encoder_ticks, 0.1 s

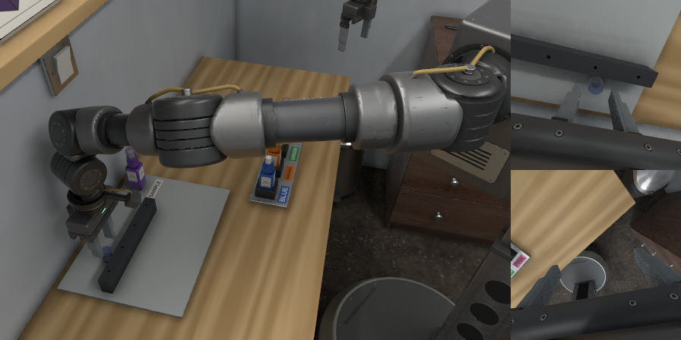R joints 107 33 -112 99 -76 12 155, 541 -265 204, 0 0 -100, 0 -100 0, 110. L joints 87 51 -118 45 -66 20 118, 539 628 64, 0 0 -100, -49 87 0, 41. Torso joints 769. Base. Camera -69 847 815, 48 -55 -68, -73 -68 3
3261,2426,777,3172,1187,2182,3806,110,3034,2624,701,2555,1299,2274,3395,41,769,0,0,2048

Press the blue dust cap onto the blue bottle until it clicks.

3260,2425,777,3171,1187,2183,3805,110,3006,2610,702,2526,1319,2285,3391,41,769,0,0,2048
